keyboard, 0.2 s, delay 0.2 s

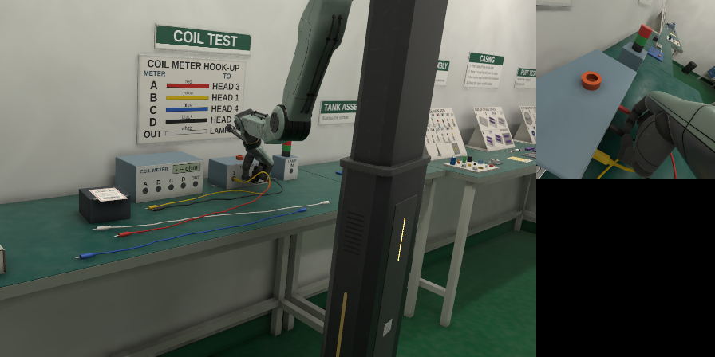R -28 479 1794, -23 97 0, 75 18 64, 0, tips 21 47 129, 26 65 131, 8 53 79, -13 51 70. Base. Camera 510, 2 25 97, 100 -8 0

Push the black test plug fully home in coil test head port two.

> d6 f1 s4 thumb 0 1 -1 index 0 -1 -1 B 0 0 0.1
